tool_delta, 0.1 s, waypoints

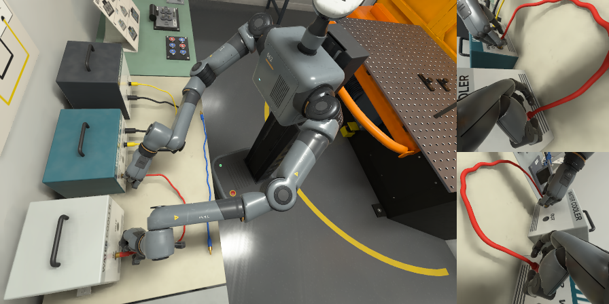R -226 827 334, -48 87 9, -17 1 -99, 13, tips 17 26 108, 26 67 109, 6 44 75, -13 40 67. L -176 827 58, -35 78 -51, 50 -30 -81, 13, tips 17 -26 108, 26 -67 109, 6 -44 75, -13 -40 66. Base. Camera 1719, 16 86 49, 98 -18 0

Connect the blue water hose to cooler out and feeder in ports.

R495484460i500500500m500500499r500500500 L494508471500500500501t500500500i500499500m500500500r500500499 B500500499
